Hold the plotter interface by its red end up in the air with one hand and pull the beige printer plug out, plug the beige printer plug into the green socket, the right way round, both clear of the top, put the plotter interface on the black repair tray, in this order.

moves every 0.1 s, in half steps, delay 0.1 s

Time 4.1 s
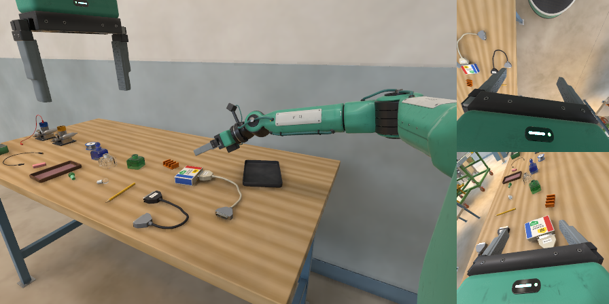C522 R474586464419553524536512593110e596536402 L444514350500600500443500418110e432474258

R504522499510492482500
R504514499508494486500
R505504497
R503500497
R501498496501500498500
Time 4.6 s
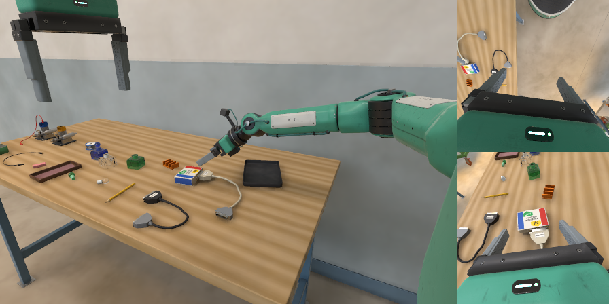C522 R475591465425561524531501595110e594536402 L444514350500600500443500418110e432474258

hold
hold
hold
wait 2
R502494494
hold
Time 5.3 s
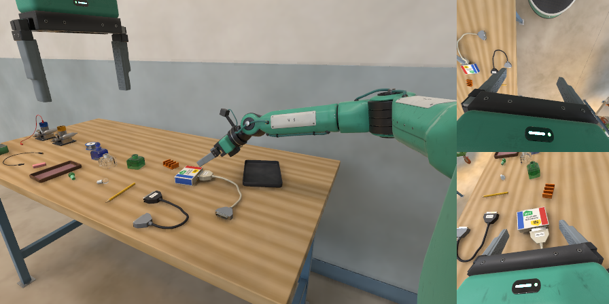C522 R475591465425562524531500595110e594536402 L444514350500600500443500418110e433474258

R501494496
hold
hold
R497504503502500501466
R495512509
R492524512500498500500
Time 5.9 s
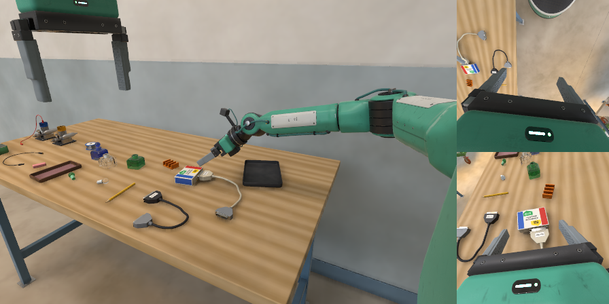C522 R475592465425562524531500595089e593537402 L444514350500600500443500418110e433474258

R493534510
R494540506
R499540504
R500540500
R500540500501500502500
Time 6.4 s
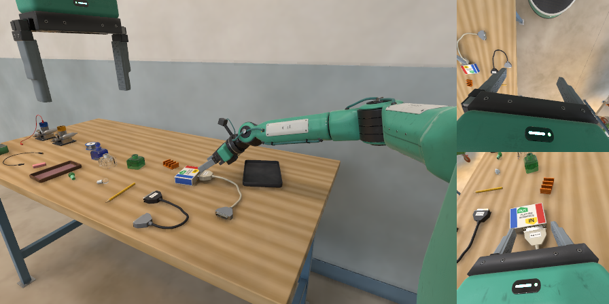C522 R473602468425562523530500596076e588542403 L444514350500600500443500418110e433474258

R499538498
R501534498
R501518498
R501504496
R501498496
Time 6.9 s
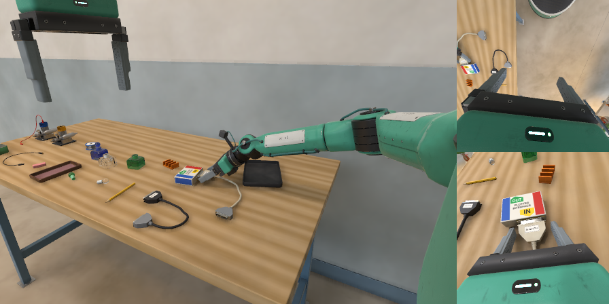C522 R473611468424561523529500596076e587547402 L444514350500600500443500418110e432474258

R501498496
hold
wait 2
R501496498501498498460
R501496498501498498460
R499496496500500500460
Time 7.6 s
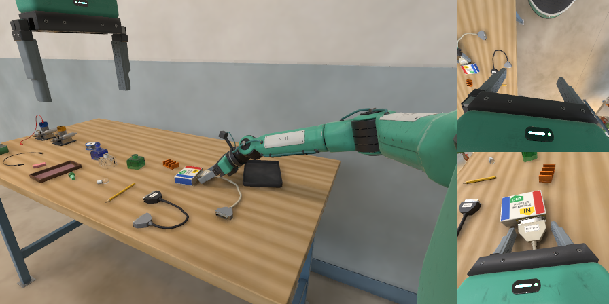C522 R473612468424561523529500596058e586547402 L444514350500600500443500418110e433474258

R499496496500500500490
R501496496500500500490
R501496496500500500490
hold
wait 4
R499488496 L501504498502502501474
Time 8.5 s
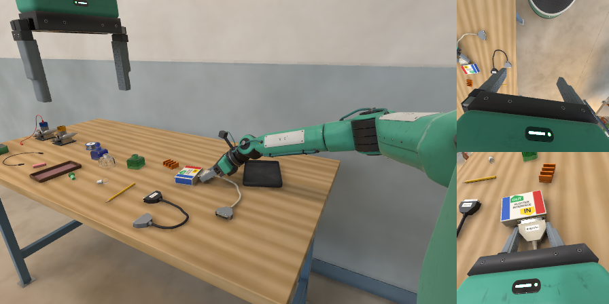C522 R473612468425561523529500596055e586547402 L444514350500600500443500418110e432474258

R499478496 L502510501502504501500
R501456496 L503522503504506501500
R501438496 L506530506503510503500
R502418492 L508532509503512503500
R499402489 L509530513506512502500
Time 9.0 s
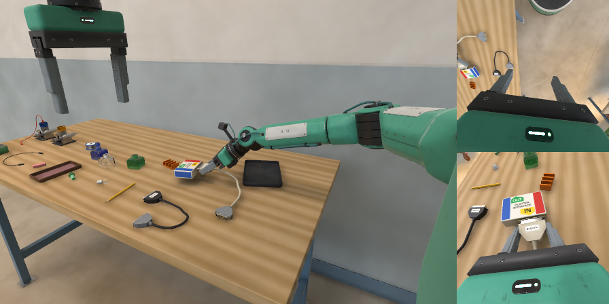C522 R473599468425562523529500596055e589541403 L445521352498600503437501422084e431477259

R500398485 L510528514506512502500
R500398481499498502500 L512526516505512504500
R501398475501496502500 L511522518505512504500
R500402465504492501500e517468499 L513520519508514502500
R502408453507482498500 L511516518508512502500e508510515
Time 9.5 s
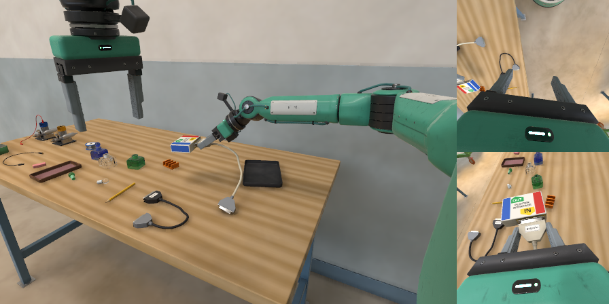C522 R473573463424562522526498596055e596531402 L448528358496600508428503430084e431482262

R500416437509474497500 L511514518506512502500e511508518
R502430423510470495500 L514510521506512502500
R502442413509470497500 L516510524506512502500
R502456404509472497500 L514510523506512502500
R502468398511474499500 L514510523506514502500
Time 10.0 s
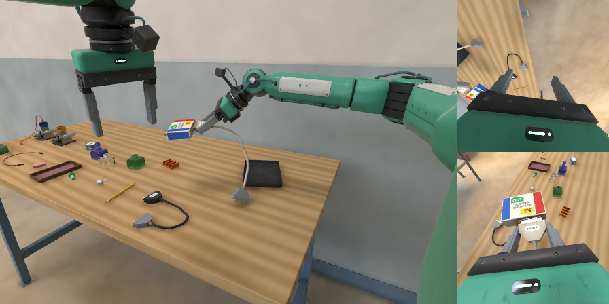C522 R474556443423564508501489599055e602527400 L452532365496599513421505439084e433484266

R502478396509476499500 L514508523506514502500
R503484394509476499500 L513508525508512502500
R503488394507478498500 L513510525508512502500
R501494394506480500500 L515510526506512500500
R501496394506482500500 L513508525506512500500
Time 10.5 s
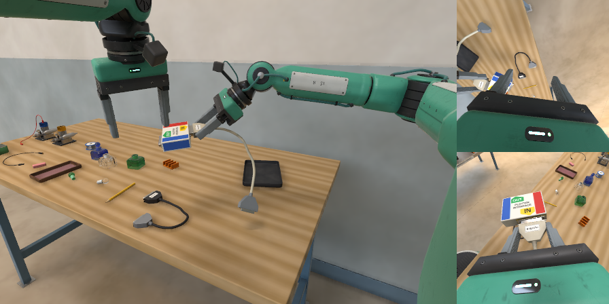C522 R474553415424565498480480596055e608526398 L455535372497598519414507449084e436488271

R504496397506484500500 L513508525506512502500e516514522
R504496399506484500500 L513510525506512502500e518512522
R503496407504486501500 L513512525506512500500e514516521
R502498425502490501500 L514516523506514500500
R502498446502492501500 L510516522506512500500
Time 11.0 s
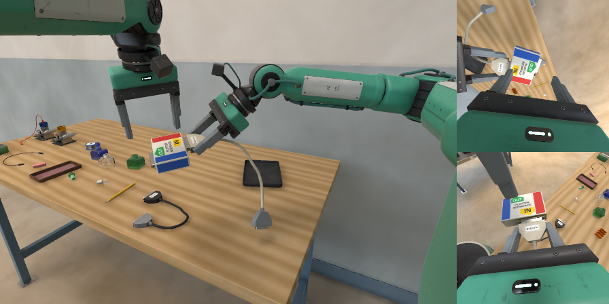C522 R475553391424565491469476592055e610526397 L459539380499597524408509461084e439491276

R501498469 L509514519506510500500
R500496485 L509512513506508502500
L506506506
L502500501
hold
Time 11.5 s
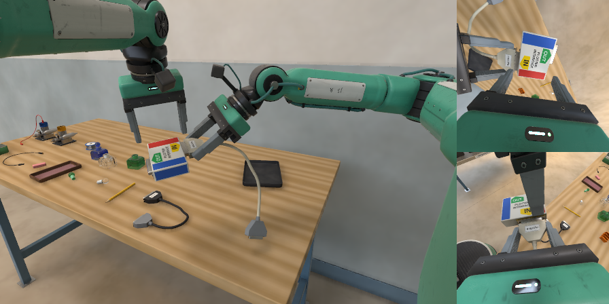C522 R475553387425565490467475591055e610526398 L460542384500596528406509466084e440494278

hold
hold
hold
hold
L502496492
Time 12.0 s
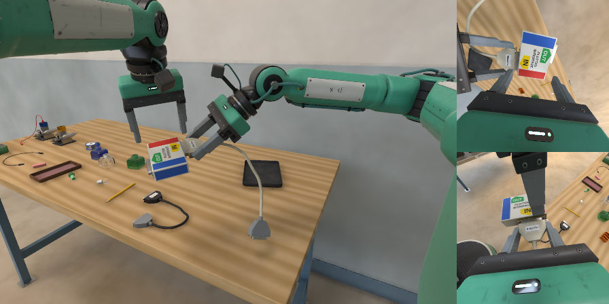C522 R475553387425565490467475591055e610526397 L460542384500596528406509466084e440494278

hold
L500496494
hold
hold
hold
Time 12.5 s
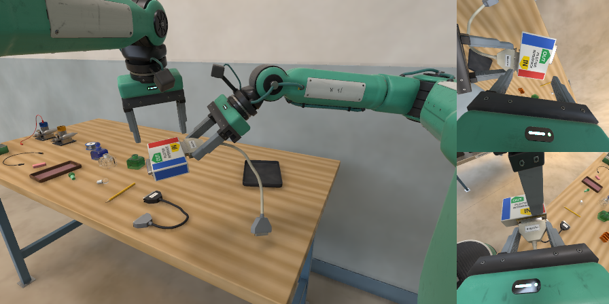C522 R475553387425565490467475591055e610526397 L460542384500596528406509466084e440494277

hold
hold
hold
hold
hold
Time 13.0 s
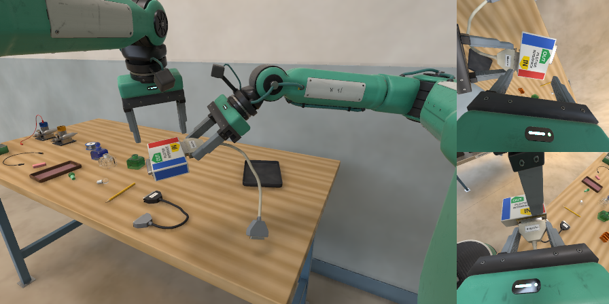C522 R475553387425565490467475591055e610526398 L460542384500596528406509466084e440494277

hold
hold
hold
hold
hold
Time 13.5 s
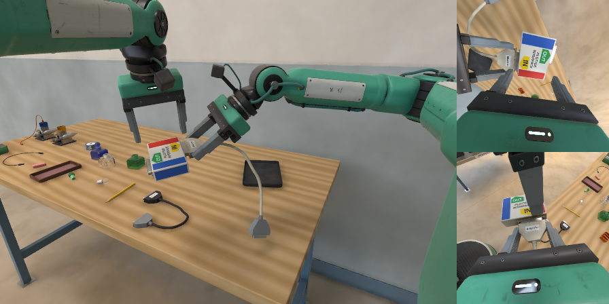C522 R475553387425565490467475591055e610526398 L460542384500596528406509466084e440494277

hold
hold
hold
hold
hold
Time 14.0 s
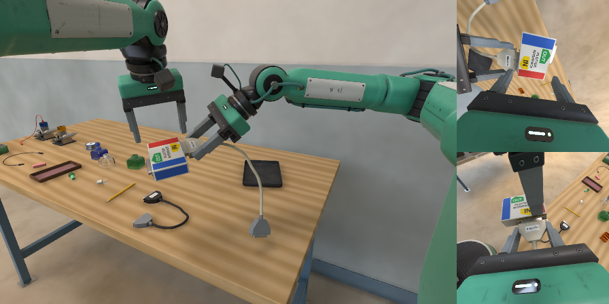C522 R475553387425565490467475591055e610526398 L460542384500596528406509466084e440494277

hold
hold
hold
hold
hold
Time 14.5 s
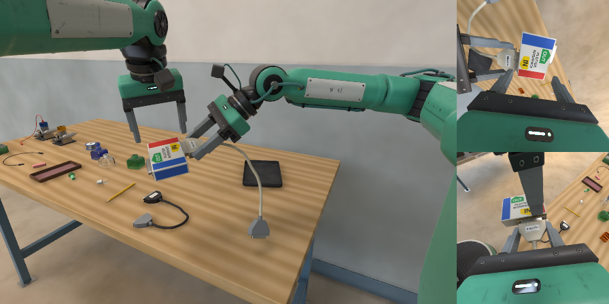C522 R475553387425565490467475591055e610526398 L460542384500596528406509466084e440494277

L501500502501502498500
L499502510502502499500
R501498496 L500510515504502499500
L500518515504502499500
L500522508
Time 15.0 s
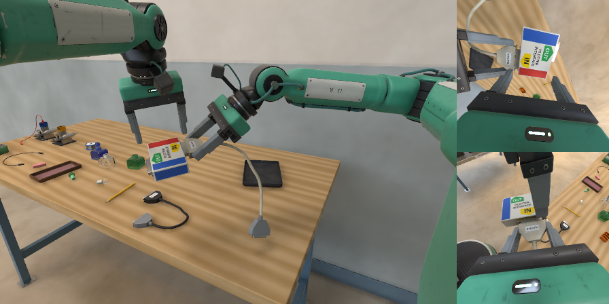C522 R475553387425565490467475591055e610526397 L460544387501596530406511468084e441497279

L500522500502502499500
L501514496
L501506496
hold
hold
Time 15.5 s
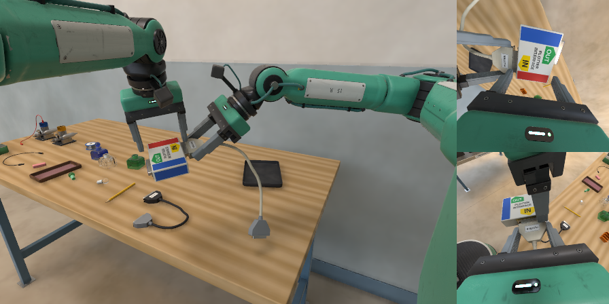C522 R475553387425565490467475591055e610526397 L460548388502595530406512469084e440499279

hold
hold
L501498496502500501460
L501498496502500501460
L499498496500500500460
L499498496500500500490
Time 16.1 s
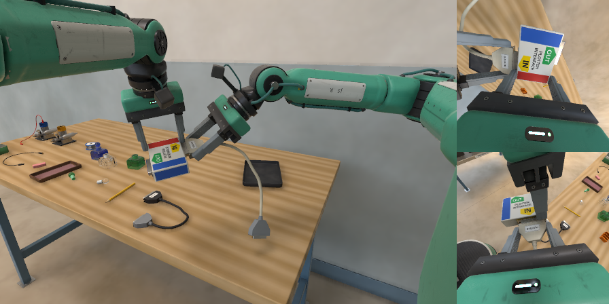C522 R475553387425565490467475591055e610526398 L460548388502595531406512469069e440499279

L501498496500500500490
L501498496500500500490
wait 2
R503494497502500494500
R505494497503502490500 L501498496499500502500
R509494499502502492500 L499498496499500504500
R513494500
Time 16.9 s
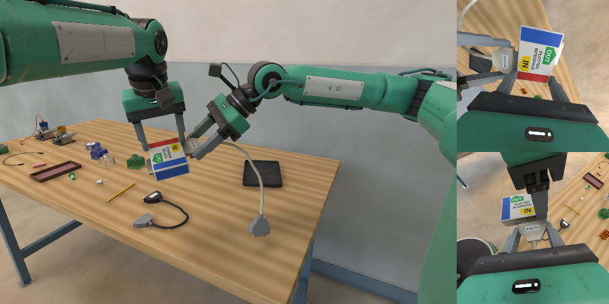C522 R476553387428568492466475591055e609526398 L460548388502595531406512469069e440499280

R516494503 L497496497498500506500
R518494503
R518494503 L491498495500500508500
R516494503
R516492503 L483498493
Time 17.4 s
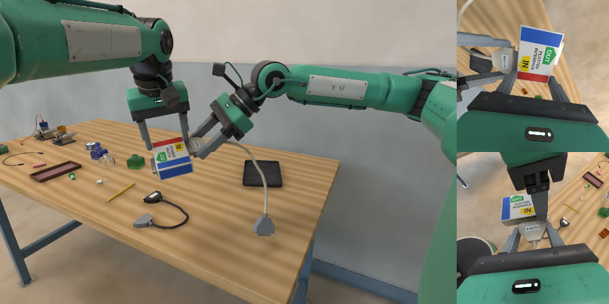C522 R478552388427568491466475591055e611526397 L462548388501595531406511469069e441499280

R518492503
R518494503 L481498492498500508500
R518494503
R517494505
R517494505
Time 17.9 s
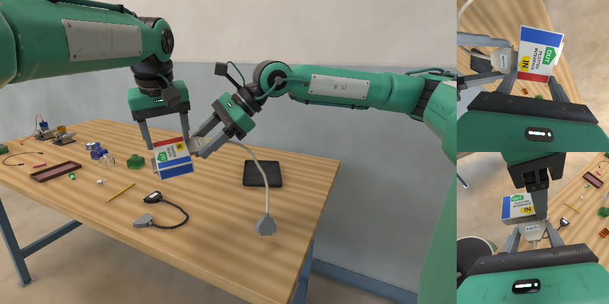C522 R479552388427568491466476591055e612526397 L462548388501595530406511469069e441498280

hold
hold
hold
hold
hold
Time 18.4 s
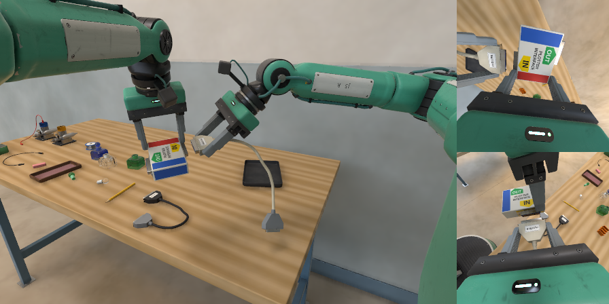C522 R480552389428569492466476591055e613525396 L460548388498595530405508469069e441498280

hold
hold
hold
hold
hold
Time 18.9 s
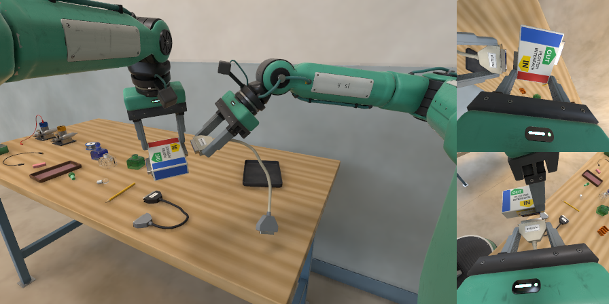C522 R480552389428569492466476591055e613525396 L460548388498595530405508469069e441498280

hold
hold
hold
hold
hold
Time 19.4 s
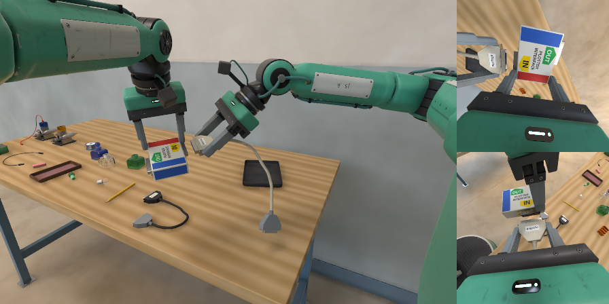C522 R480552389428569492466476591055e613525396 L460548388498595530405508469069e441498280

hold
hold
hold
hold
hold
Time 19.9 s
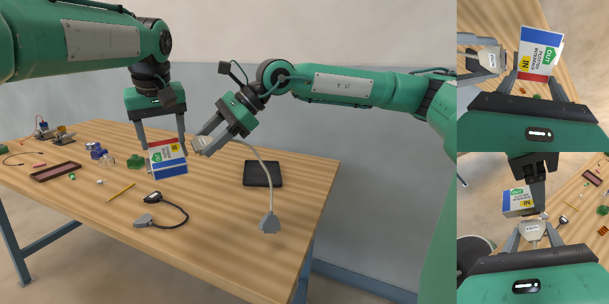C522 R480552389428569492466476591055e613525396 L460548388498595530405508469069e441498280

hold
R506496500 L501498496500520506500e507500504
R509494505502500501500 L501498496500546515500
R509492511 L503496497500570521500
R508492515501500502500 L501494496499586525500e504508507
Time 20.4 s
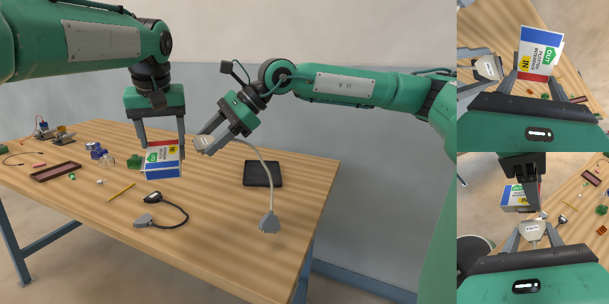C522 R482551391427568492466475591055e615526395 L460548388498595530400498500069e441499280

R502492515 L499498496498596529500
R495492517501500502500 L501496496498602533500
R492492520 L501498496498604533500e504514507
R492492520503500503500 L501496496499606531500
R491490522 L501496496499606531500e505506506
